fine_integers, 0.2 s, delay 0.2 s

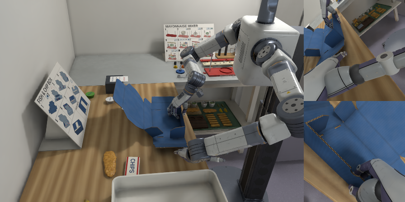R 385 37 20, -17 -6 -98, 96 23 -18, 0, tips 18 47 121, 24 61 122, 5 59 120, -12 101 119, -28 99 105. L 363 416 8, 0 3 -100, -16 99 3, 96, tips 122 -1 32, 27 -143 97, 4 -152 102, -17 -145 98, -40 -123 85. Base. Camera 498 1186 797, 4 -86 -51, -100 -5 1
38542,3666,1992,-18776,-23836,2305,0,1793,4733,12135,2363,6084,12242,505,5863,11971,-1250,10108,11905,-2756,9872,10529,36299,41643,775,2479,-31295,-456,9600,12198,-75,3189,2660,-14333,9713,428,-15242,10239,-1738,-14490,9758,-3987,-12306,8499,0,0,0

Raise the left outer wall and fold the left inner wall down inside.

38615,3590,820,-18286,-23294,2997,0,1993,7333,10435,2149,4712,11664,495,4773,11385,-1250,9508,12305,-2768,9964,10499,40048,37272,6591,1742,-31306,259,9600,12160,-18,3174,2669,-14279,9734,411,-15348,10153,-1769,-14426,9778,-3991,-12314,8488,6,0,-1
